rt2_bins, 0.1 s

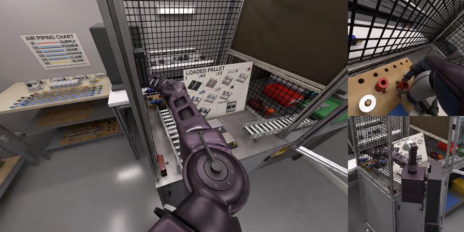R 488 -643 54, 8 -12 -99, -35 -93 9, 5, tips 13 26 104, 13 52 105, 5 37 58, -8 34 52, -17 33 47. Base. Head -60 43. Camera 92 -76 514, 36 -63 -68, -87 -50 0

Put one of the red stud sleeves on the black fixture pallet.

0 128 128 128 128 128 128 255 127 127 128 128 128 128 128 128 128 128 128 128 128 129 128 128 128 128 128 128
